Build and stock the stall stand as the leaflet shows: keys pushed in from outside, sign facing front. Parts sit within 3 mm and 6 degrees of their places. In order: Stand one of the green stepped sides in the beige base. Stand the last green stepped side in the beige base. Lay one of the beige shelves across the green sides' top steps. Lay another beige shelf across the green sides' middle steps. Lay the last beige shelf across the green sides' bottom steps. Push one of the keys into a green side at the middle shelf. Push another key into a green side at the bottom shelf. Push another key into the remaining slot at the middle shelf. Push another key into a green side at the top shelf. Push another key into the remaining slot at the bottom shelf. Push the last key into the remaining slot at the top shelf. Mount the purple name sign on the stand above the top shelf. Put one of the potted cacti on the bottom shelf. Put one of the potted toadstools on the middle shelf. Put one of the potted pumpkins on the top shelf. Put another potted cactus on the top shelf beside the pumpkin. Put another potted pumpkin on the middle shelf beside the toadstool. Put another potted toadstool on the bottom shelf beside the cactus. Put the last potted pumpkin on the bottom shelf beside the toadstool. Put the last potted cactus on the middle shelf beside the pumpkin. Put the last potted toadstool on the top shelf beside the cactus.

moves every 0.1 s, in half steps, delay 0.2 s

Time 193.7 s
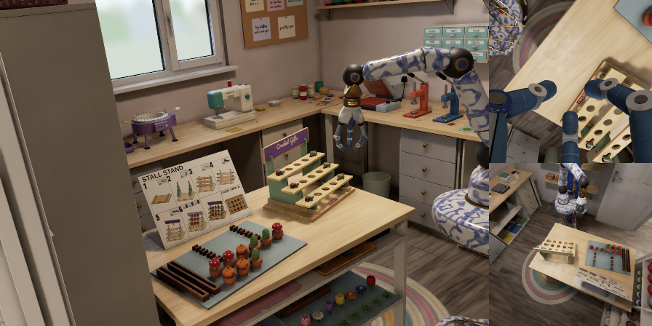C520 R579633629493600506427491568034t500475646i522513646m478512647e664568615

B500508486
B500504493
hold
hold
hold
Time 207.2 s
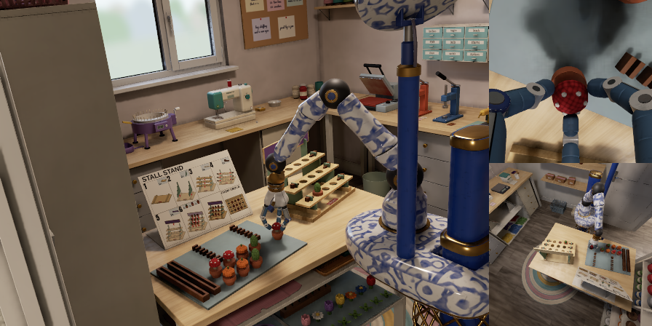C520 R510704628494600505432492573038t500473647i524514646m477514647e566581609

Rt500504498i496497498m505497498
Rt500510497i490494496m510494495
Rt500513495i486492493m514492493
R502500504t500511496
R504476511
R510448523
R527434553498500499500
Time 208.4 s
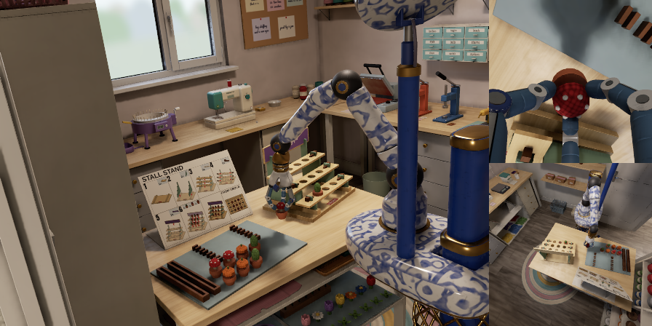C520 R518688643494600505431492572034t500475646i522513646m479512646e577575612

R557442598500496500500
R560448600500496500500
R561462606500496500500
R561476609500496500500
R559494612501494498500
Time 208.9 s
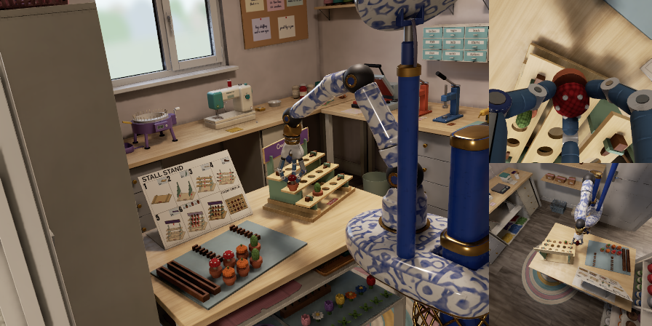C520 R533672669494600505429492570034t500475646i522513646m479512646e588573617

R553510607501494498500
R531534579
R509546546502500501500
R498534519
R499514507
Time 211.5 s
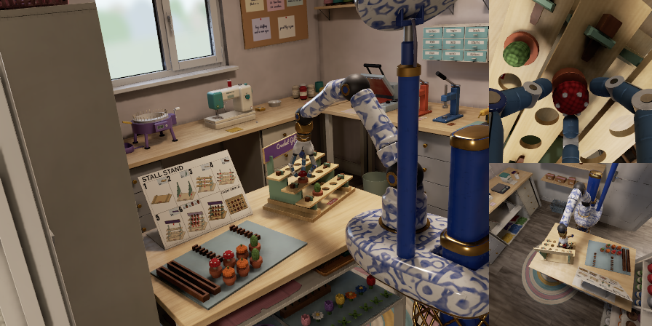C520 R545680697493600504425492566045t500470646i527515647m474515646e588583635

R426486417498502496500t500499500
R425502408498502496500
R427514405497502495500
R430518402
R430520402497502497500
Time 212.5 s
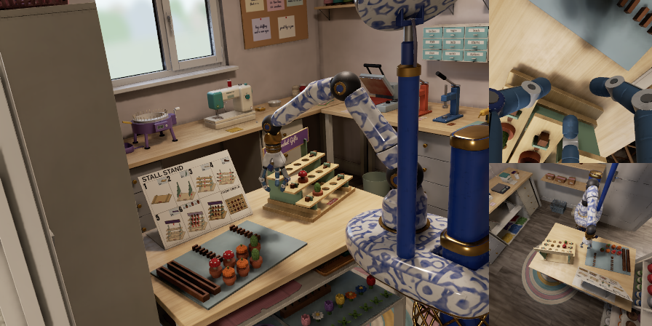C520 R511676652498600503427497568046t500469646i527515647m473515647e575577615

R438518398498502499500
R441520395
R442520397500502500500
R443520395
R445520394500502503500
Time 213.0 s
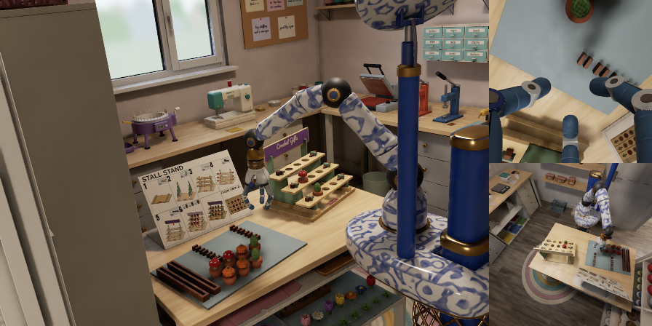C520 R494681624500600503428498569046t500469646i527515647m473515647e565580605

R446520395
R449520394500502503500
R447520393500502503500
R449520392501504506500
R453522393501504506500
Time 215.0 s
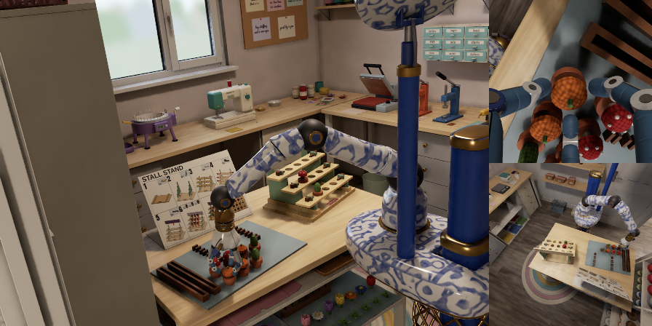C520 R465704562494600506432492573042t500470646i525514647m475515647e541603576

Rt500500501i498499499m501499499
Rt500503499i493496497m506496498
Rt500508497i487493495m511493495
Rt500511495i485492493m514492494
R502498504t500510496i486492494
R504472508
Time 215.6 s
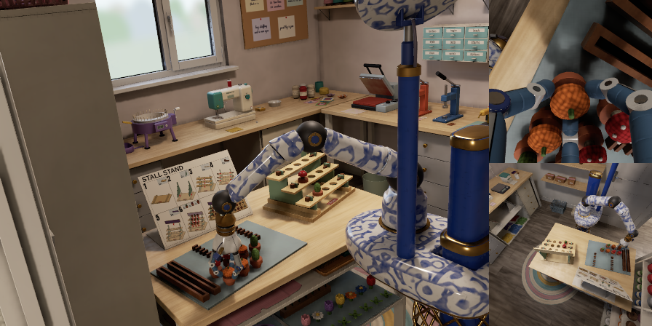C520 R465707563494600506432492573035t500474646i522512646m478512646e540604576

R505440519
R509420549497498500500
R516418579
R525430603498498499500
R535444613500498497500
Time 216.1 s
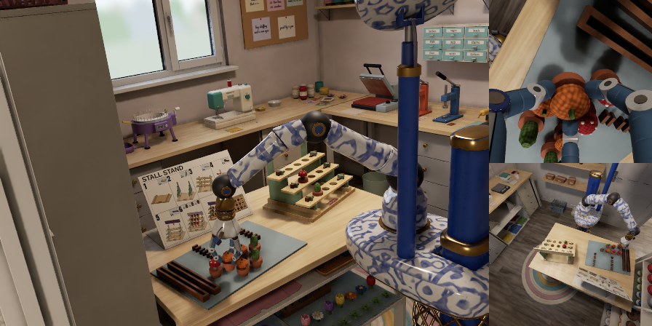C520 R466694569493600505431492572035t500474646i521512646m478512646e544598579

R541458618499498494500
R544466620499498494500
R546470622
R548472621500500497500
R550474620500500497500
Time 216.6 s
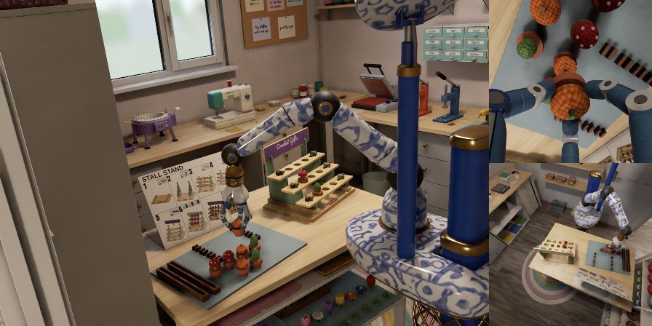C520 R475682595495600504430494571035t500474646i521512646m478512646e554586593

R550474620500498497500
R551474618
R554474618
R555474616
R557474618500498500500
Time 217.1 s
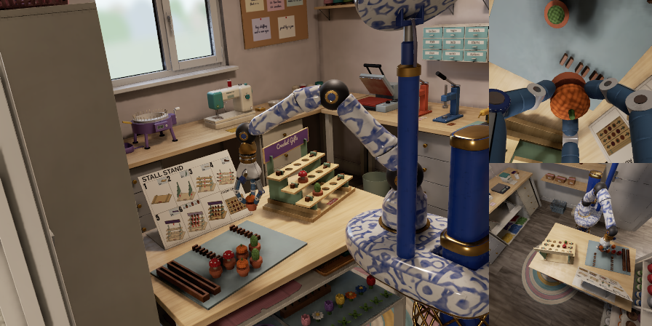C520 R489673629496600504429495570035t500474646i521512646m478512646e564581605

R559474615
R562476614500498500500
R562476614
R563478613501498498500
R564478611
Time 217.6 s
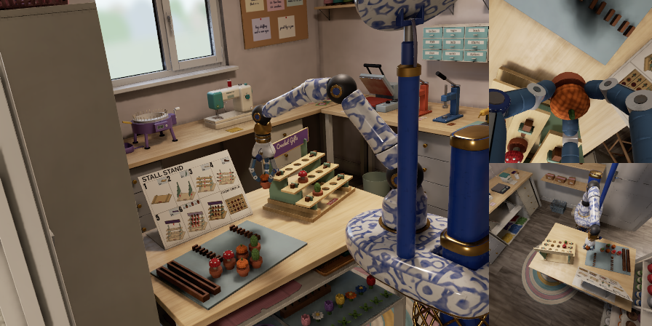C520 R505665659496600503428495569035t500474646i521512646m478512646e573579616

R566480612502498501500
R569484612
R569490612502498501500
R564502611502496501500
R558516606503496503500
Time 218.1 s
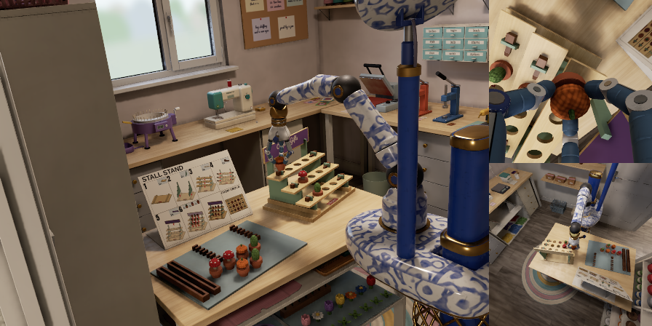C520 R521660685495600504427494568035t500474646i521512646m478512646e579582628

R538534580
R515544548
R501534521
hold
R499504504
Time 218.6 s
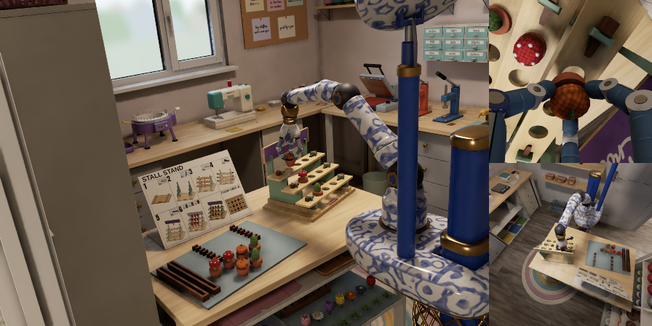C520 R533665707494600505426492566035t500474646i521512646m478512646e582592640

Ri487493494m514494494
hold
R493508505502500504500
R487514507503498505500
R489520507502498504500
R493524505
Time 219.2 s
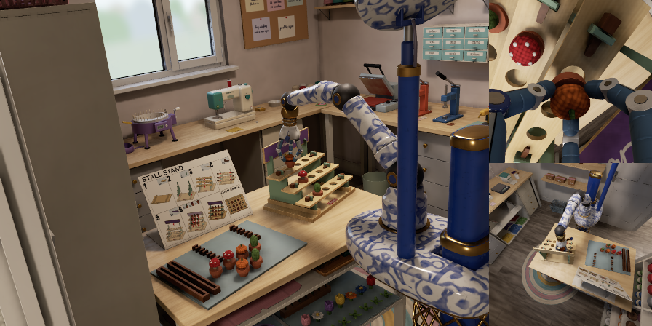C520 R533666708494600505426492566035t500474646i521512646m478513646e581592640

R499524504
R500522503t500507497i490495496m510495496
R500516503t500502499i496498499m503498499
R499510504t500499500i501500500m499500500
Rt500499500i501501500m499501500
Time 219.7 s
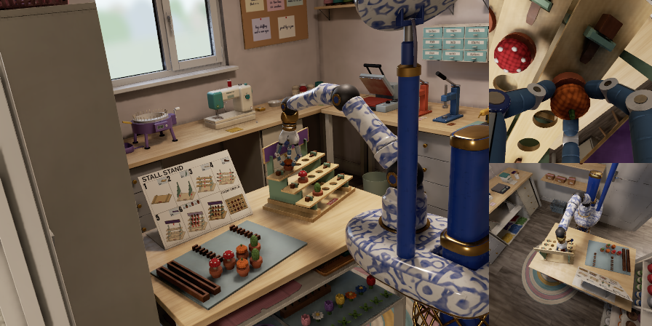C520 R531672708491599507425489566035t500474646i522512646m478513646e581593641

Rt500498500i502501500m499501500
Rt500498500m498501500
Rt500497500i502501500m498501500
Rt500498500
R499498504i503502500m498501500
R500476503t500499500
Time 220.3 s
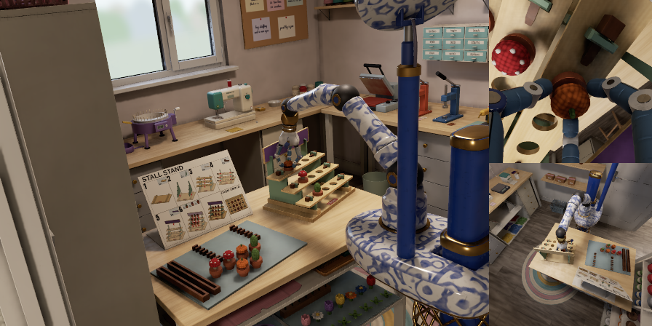C520 R531673708491599507425489566041t500471646i524514647m475514646e581593641

R497454495
R483446463501500498500
R466454431t500502500i497499500m502499500
R452480410500502497500t500504500i496498500m504498500
R446508402498504496500i496498500
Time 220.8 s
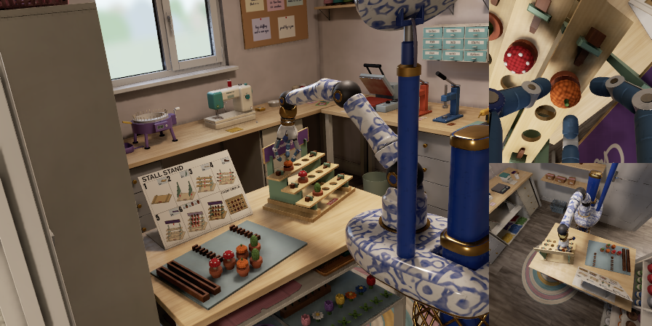C520 R530664705491599507425489566046t500469646i527515647m473515646e581589637

R445528399497504495500t500504500i497498500m503498500
R448534399495502496500t500501500i497498499m502498499
R451536399497502497500t500505498i492495497m507496497
R452538397497504497500t500499500i499499500m501500500
R453536395t500503500i496497499m504498499
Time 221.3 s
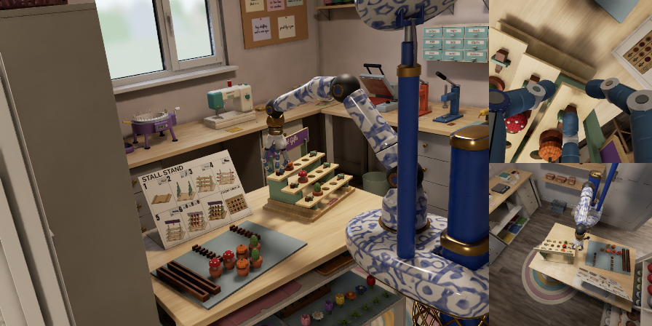C520 R516665678494600507427491567036t500474646i522513647m477513646e577581623

R453534395497504500500t500499502i503502502m497501502
R455534397497504500500t500501500i498499500m501499500
R456536395t500499501i503502501m498501501
R459538395498502499500
R460536393m498501501
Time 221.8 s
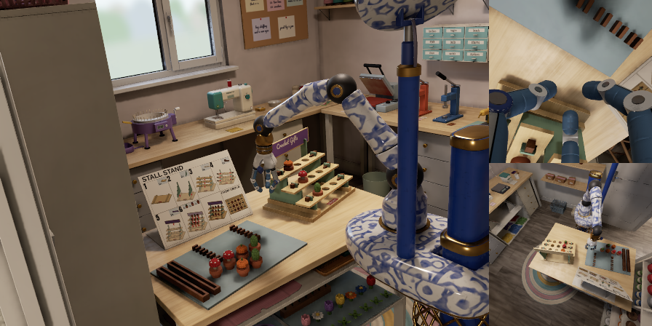C520 R503674650496600506429493570031t500475646i520511646m480511646e572578613

R460536393499504502500
R463538393
R465540397499502502500
R469544408500502503500
R481552441
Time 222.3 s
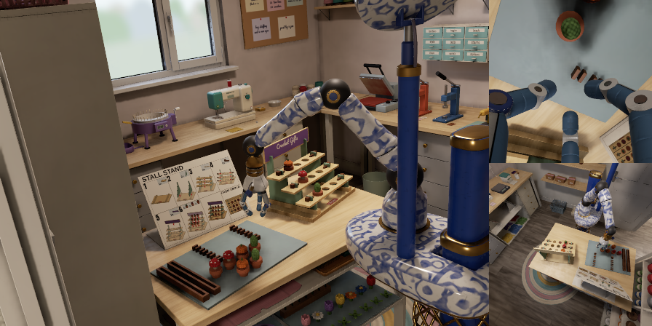C520 R492685618496600506431493572034t500475647i522512647m478512647e565579602

R493556477
R500538500
hold
R502502504499500502500
hold
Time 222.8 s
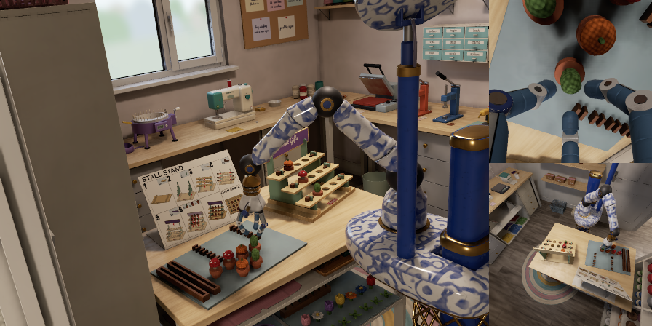C520 R488695607495600506432492573034t500475647i522512647m478512647e558584597

R499506504
R499522504
R496538505497500500500t500504500i498499500m503499500
R496542505t500506500i496498500m505498500
R499536504499500502500
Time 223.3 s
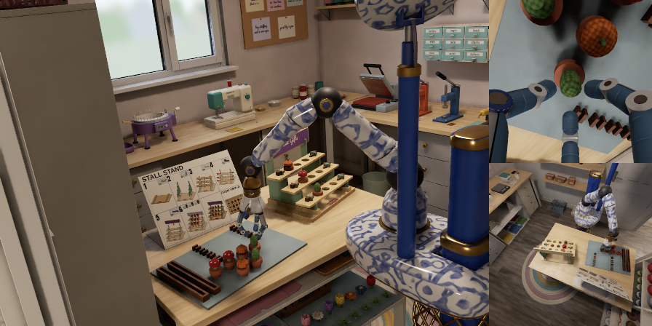C520 R488698607495600506432492573034t500475647i522512647m478512647e557585598

R500524503t500506500i496498500m505497500
R500514503t500506500i496497500m505497500
Rt500501500i499500500m501499500
Rt500505497i495497497m506496497
Rt500509495i489494494m511493493
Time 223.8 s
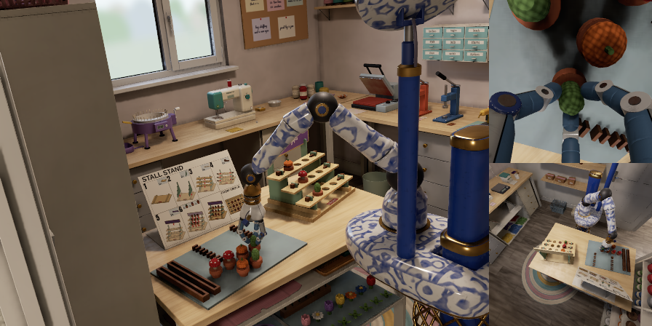C520 R487704607494600505432492573023t500481648i518510647m483510647e554588599

Rt500512494i486492493m514491492
R501500506
R506478512
R511452524
R526442557498500499500t500509496i489494495m511493494
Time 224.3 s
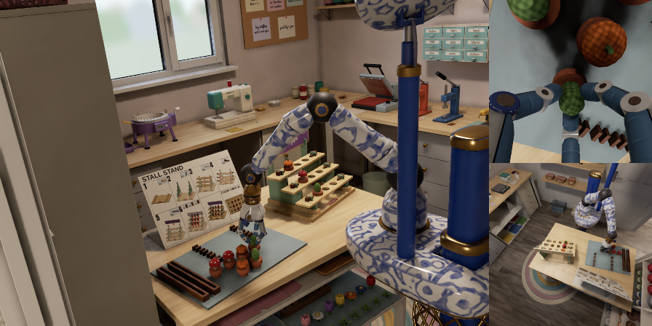C520 R487704607494600505432492573022t500482646i517510646m484510646e554588599

R538444587t500508496i491494495m510494495
R547450605498498496500t500509496i489493495m511493494
R551452606t500510496i488493494m513492494
R551452606t500511495i487493493m513492493
R551454606
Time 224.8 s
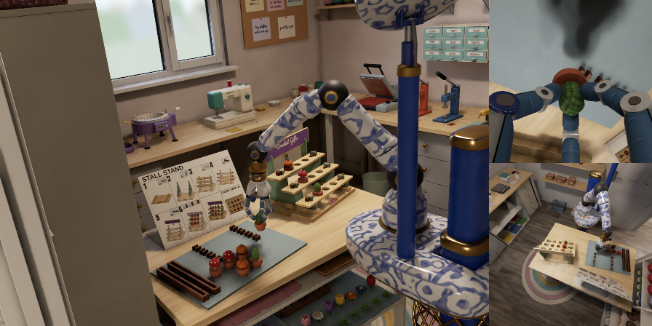C520 R496689626495600504431494572022t500482646i517510646m484510646e564581605

R554454605500498497500
R554454605t500510496i489493495m512493494
R555456604498498499500t500511495i488492494m513492493
R556458602
R558458603498498499500t500508497i491495496m509495496
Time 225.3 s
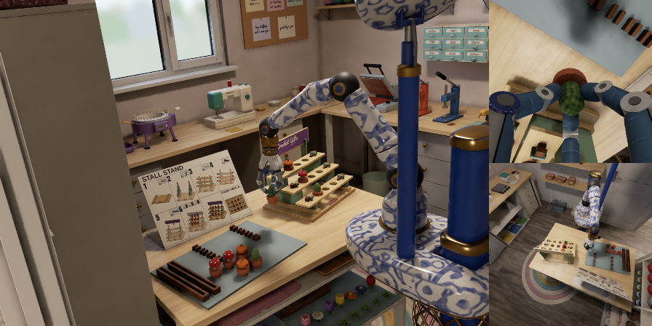C520 R510676653496600504430494571022t500482646i517510646m484510646e574577613

R561458603
R562458602498498499500t500509496i490494495m511494495
R563458600t500510496i488493495m512493494
R563460600501498498500t500511495i487492494m513492493
R565462601503496500500
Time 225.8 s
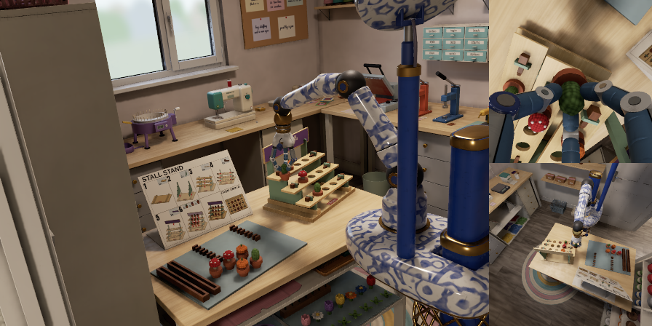C520 R526663679496600502429496570022t500482647i517510646m484510646e582578622

R561470606i487492493
R554482611502496501500t500509496i489494494m511493494
R538504615503496503500t500510495i488493493m513492493
R524524610505496504500t500511495
R509542582
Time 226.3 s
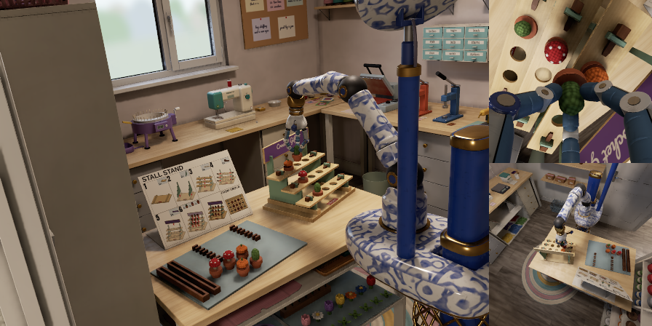C520 R541655703496600503427495568022t500482646i517510646m484510646e586585635

R495552547
R491536521
R494514511
R498504506502498501500t500507497i492495497m509494496
hold
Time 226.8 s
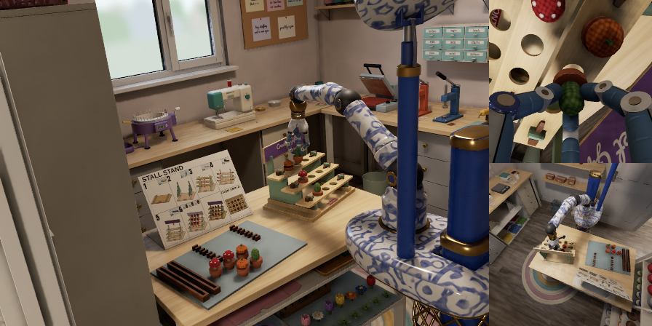C520 R543663720494600504426493566022t500482646i517510646m484510646e585599648

hold
Ri491494496
hold
R499502507
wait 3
R493506505503502497500
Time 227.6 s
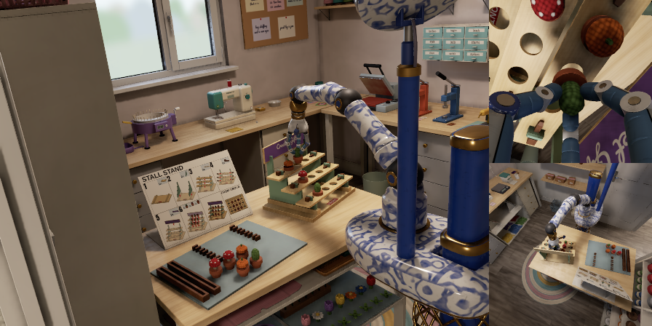C520 R543663720494600505425492566022t500482646i517510646m484510647e585598648

R489510504505502497500
R490516502505502497500
R496522505
R499522507
R501522506t500506498i493496497m508496497
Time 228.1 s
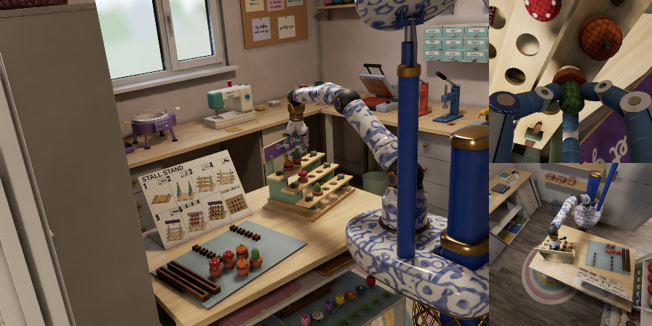C520 R542665720496600508426491566022t500482646i517510646m484510647e583598646

R499516504t500502499i498499499m503499499
R498510506t500499500i501500500m499500500
Rt500499500i501501500m499500500
R499504504t500498500i501501500m498501500
Rt500498500i502501500m498501500
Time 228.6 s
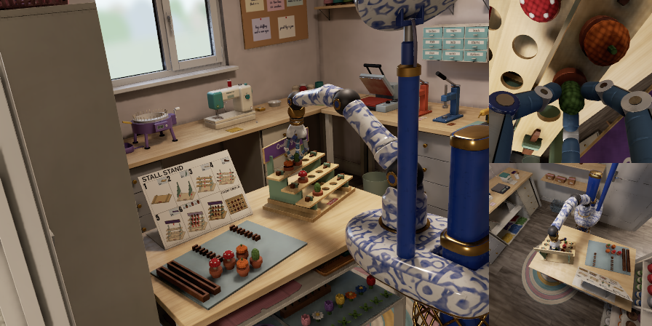C520 R542669720496600508426491566025t500480647i518510647m483510647e583598647

Rt500496500i503502500m497502500
Ri502501500m497502500
hold
R499498504
R497476500t500499500i501500500
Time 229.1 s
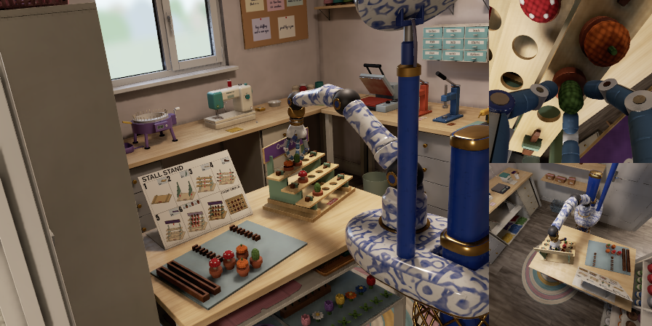C520 R542669720496600508426491566032t500476647i521512647m479512647e583598647

R492454491
R473450457500500497500
R454464424498502496500t500498500i502501500m498501500
R440488403498502496500t500493500i506504500m494503500
R436510397497502495500
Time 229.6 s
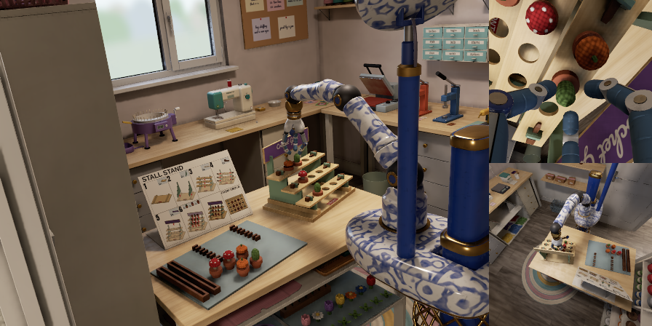C520 R538660713497600508426492566034t500475647i522512647m478513647e583594643

R435522396494502495500
R436526394e480470442
R440528393495502496500e481472444
R443526392
R443528392
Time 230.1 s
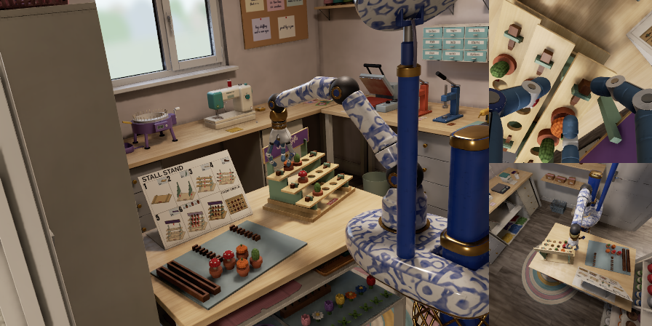C520 R523663687500600506427496568047t500468647i527516647m473516647e578583628

R444528391497502500500
R446528389
R447528390
R450532390497502500500
R453532390
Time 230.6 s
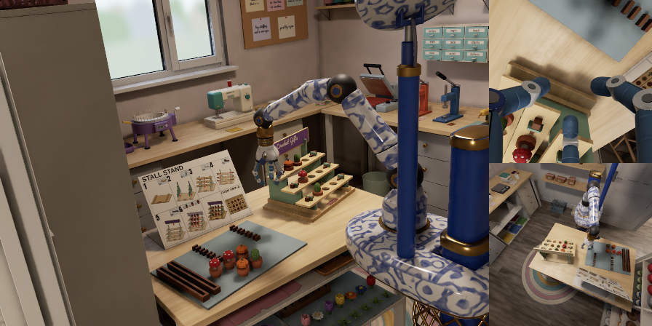C520 R507670654502600505428498569048t500468647i528516647m473516647e573579616

R454532388
R455532387499500502500
R457532385497502503500
R457532385499502504500
R458530386499502504500
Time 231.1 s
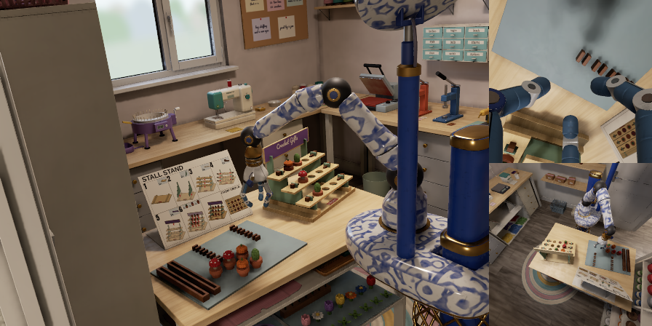C520 R494678623501600505429498570048t500468647i528516647m473516647e566579605

R458530386501502506500
R461532386501502506500
R464532386501502506500
R467536388499502504500
R469542398499502507500
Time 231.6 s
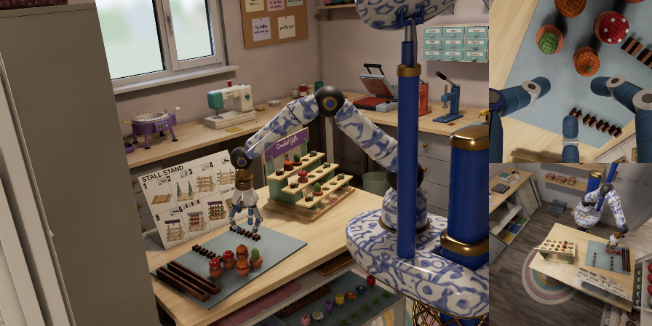C520 R483686592498600506431494572048t500468647i528516647m473516647e558583593

R480554435
R491556472
R498538496
R502516501
hold
